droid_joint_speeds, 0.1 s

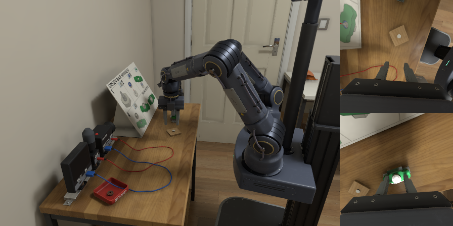R joints -51 60 -66 85 36 66 169, 524 -118 46, 0 0 -100, -6 -100 0, 40. L joints -8 31 17 94 -29 68 -37, 462 104 103, 0 0 -100, -96 -27 0, 42. Torso joints 412. Base. Camera 118 1050 631, 32 -84 -43, -94 -34 -1

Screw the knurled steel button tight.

[-0.06, -0.09, -0.08, -0.07, -0.08, 0.16, 0.05, 0.64, 0.00, 0.00, 0.00, 0.00, 0.00, 0.00, 0.00, 0.62, 0.001, 0.000, 0.000, 0.00]
